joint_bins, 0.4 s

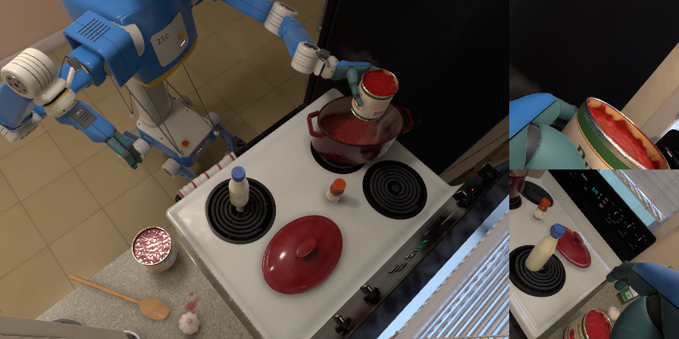R joints 1 96 53 100 -82 105 -165, 389 -475 304, 0 0 -100, 100 0 0, 96, tips 15 -37 106, 21 130 107, 4 130 108. L joints 68 27 -37 79 -7 -71 144, 823 85 228, 90 -40 -17, -41 -91 0, 93, tips 14 9 123, 20 -99 125, 3 -98 125. Torso joints 493. Base. Camera 882 -647 1048, -23 38 -90, 83 56 2

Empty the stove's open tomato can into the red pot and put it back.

128 128 128 128 128 128 128 255 128 128 128 128 128 128 128 128 128 128 129 127 129 128 128 126 207 128 128 128 128 128 128 128 128 128 128 128 128 128
